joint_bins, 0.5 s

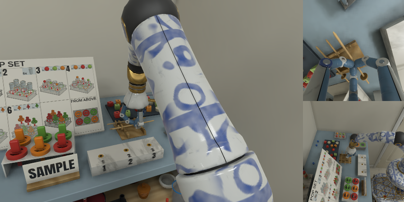R joints -8 42 -26 83 22 55 -143, 615 -78 42, 10 0 -99, -50 86 -5, 1, tips 0 -8 132, 9 5 132, -6 3 133. Torso joints 474. Base. Camera -21 174 438, 82 -41 -40, -43 -90 5

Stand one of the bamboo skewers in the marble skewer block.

132 111 125 122 137 151 157 0 128 128 128 128 128 128 128 128 128 128 128 128 128
